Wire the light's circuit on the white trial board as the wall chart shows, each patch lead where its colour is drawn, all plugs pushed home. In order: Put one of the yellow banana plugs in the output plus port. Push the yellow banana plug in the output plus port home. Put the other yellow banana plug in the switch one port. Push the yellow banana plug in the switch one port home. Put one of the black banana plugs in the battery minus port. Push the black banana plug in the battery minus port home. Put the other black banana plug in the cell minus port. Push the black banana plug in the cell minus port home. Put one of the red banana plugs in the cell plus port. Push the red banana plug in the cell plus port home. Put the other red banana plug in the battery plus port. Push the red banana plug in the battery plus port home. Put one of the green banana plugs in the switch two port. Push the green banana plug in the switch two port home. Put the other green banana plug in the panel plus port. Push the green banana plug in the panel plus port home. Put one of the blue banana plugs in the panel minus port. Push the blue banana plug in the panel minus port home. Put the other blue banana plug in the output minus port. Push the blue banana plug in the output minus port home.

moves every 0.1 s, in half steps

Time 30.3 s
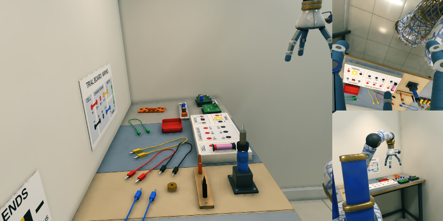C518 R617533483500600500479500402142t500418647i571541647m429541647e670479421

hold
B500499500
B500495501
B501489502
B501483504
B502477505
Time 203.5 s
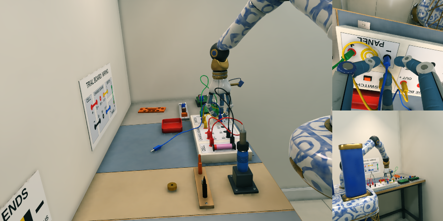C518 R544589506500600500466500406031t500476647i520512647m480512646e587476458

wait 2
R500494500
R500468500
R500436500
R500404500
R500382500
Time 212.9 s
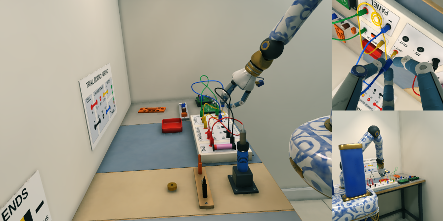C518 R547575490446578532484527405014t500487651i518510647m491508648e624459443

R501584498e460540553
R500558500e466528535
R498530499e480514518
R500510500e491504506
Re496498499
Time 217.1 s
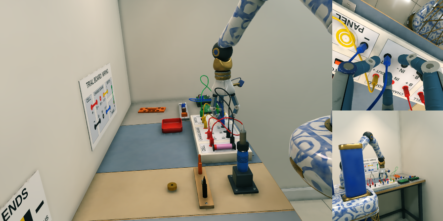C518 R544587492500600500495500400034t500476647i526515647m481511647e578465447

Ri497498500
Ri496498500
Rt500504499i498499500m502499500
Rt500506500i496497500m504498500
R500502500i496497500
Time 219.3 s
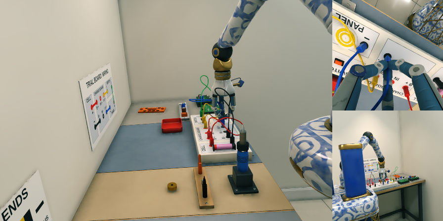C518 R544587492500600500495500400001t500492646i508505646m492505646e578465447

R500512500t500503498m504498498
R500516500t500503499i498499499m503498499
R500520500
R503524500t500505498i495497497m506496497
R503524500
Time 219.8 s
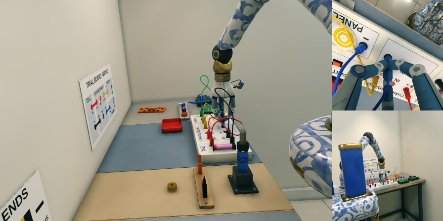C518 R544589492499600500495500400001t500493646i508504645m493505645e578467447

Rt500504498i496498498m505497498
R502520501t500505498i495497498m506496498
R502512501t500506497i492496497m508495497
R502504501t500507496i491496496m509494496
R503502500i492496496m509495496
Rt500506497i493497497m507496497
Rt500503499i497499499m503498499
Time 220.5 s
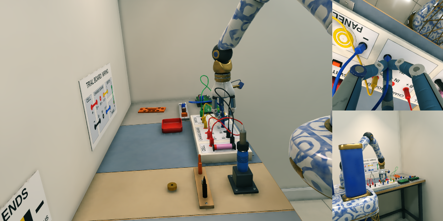C518 R544589492500600500495500400001t500492647i508504645m493504645e578466447

hold
R500500500
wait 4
Rt500499499i500501500m500500499
Rt500490500i508506501m491505501
Rt500482500i515509501m485509501
Rt500483500i515509501m484509501
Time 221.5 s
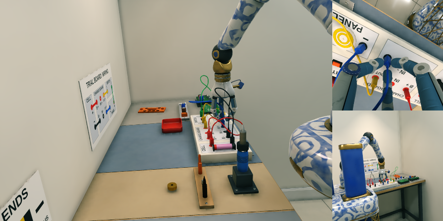C518 R544589492500600500495500400023t500480647i517510646m484509646e578466447

Rt500489500
hold
hold
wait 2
R500498500
R500476500
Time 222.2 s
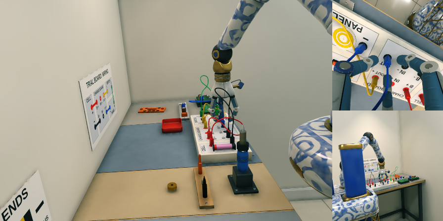C518 R544589492500600500495500400040t500472647i524514647m475514646e578466447

R502448501
R502414501
R500390500
R501374498
R500370497
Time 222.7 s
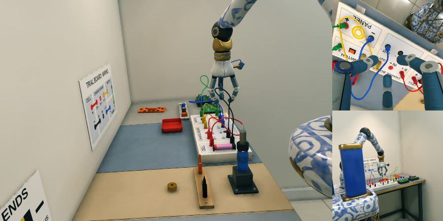C518 R544566492500600501495501400040t500472647i524514647m475514646e583456438

R492372494
R481376489
R463384476
R442394464
R421418449
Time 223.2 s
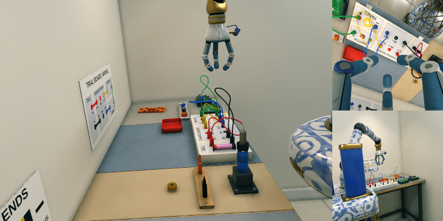C518 R537535487500600501495501400040t500472647i524514647m475514646e586447426

R405442440
R395466433
R392482431
R397492434
R407496441
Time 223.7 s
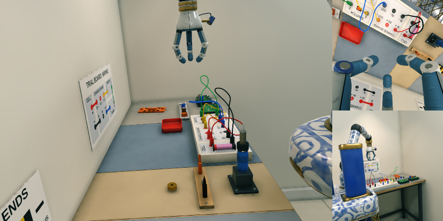C518 R511526470500600500495500400040t500472647i524514647m475514646e575449422

R427496454
R447496465
R471498479
R487500494
hold
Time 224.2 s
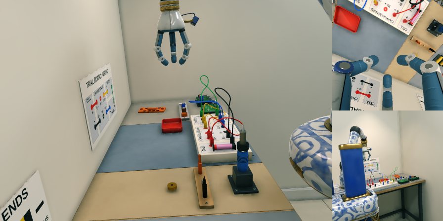C518 R499525462500600500495500400040t500472647i524514647m475514646e569452422

hold
hold
hold
hold
hold
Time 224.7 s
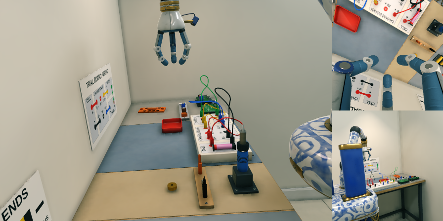C518 R499525463500600500495500400040t500472647i524514647m475514646e569452422

hold
hold
hold
hold
hold
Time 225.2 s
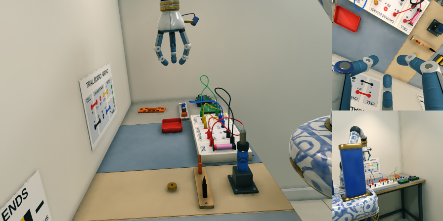C518 R499525463500600500495500400040t500472647i524514647m475514646e569452422

done
